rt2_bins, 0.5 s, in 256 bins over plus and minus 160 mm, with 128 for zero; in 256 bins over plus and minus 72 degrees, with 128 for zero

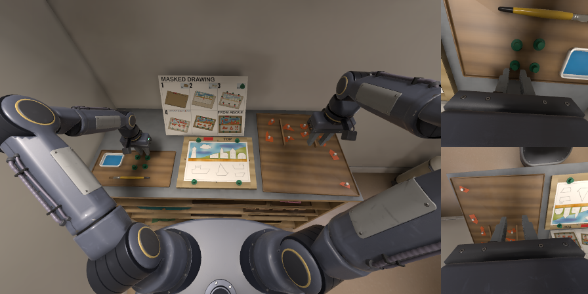R 401 -327 272, 0 0 -100, 0 100 0, 30. L 492 359 59, 0 0 -100, 2 100 0, 21. Base. Head 0 56. Camera 44 0 768, 56 0 -83, 0 -100 0

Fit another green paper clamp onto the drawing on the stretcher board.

0 128 128 128 128 128 128 185 128 128 99 128 128 128 206 128 128 128 128 128
